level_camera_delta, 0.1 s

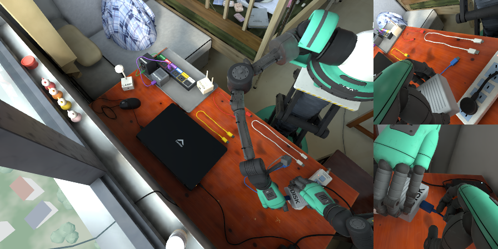R 322 774 47, 43 89 11, 33 -5 -94, 14, tips 18 27 106, 17 68 108, 6 43 73, -10 41 64, -22 40 58. L 414 757 45, 1 100 -1, 26 -1 -97, 69, tips 14 -10 124, 21 -93 125, 4 -94 125, -12 -95 121, -28 -89 109. Base. Camera 878, -3 91 41, 100 3 0

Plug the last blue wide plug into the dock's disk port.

R487508537501497504499t500499500i500500500m500500501r500500501l500500500 L508498492500500500485t505441476i499537496m500520498r501510500l500500500 B500500500
